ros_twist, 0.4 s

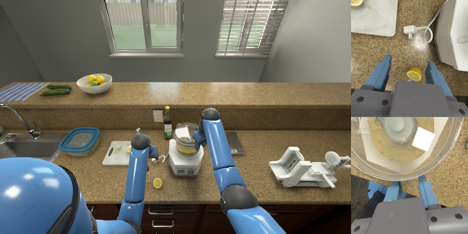R 635 141 1165, 9 13 -99, 83 -56 0, 33. L 506 373 1097, 35 13 -93, 35 -93 0, 66. Base. Head 25 38. Camera 108 36 1768, 71 33 -62, 42 -91 0

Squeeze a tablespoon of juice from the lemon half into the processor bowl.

right_twist: {linear: {x: -0.001, y: 0.000, z: 0.000}, angular: {x: -0.06, y: 0.04, z: 0.00}}
right_gripper: {position: 0.002}
left_twist: {linear: {x: 0.000, y: 0.000, z: 0.000}, angular: {x: 0.00, y: 0.00, z: 0.00}}
left_gripper: {position: 0.066}
cmd_vel: {linear: {x: 0.000, y: 0.000}, angular: {z: 0.000}}
head: {pan: 0.00, tilt: 0.00}
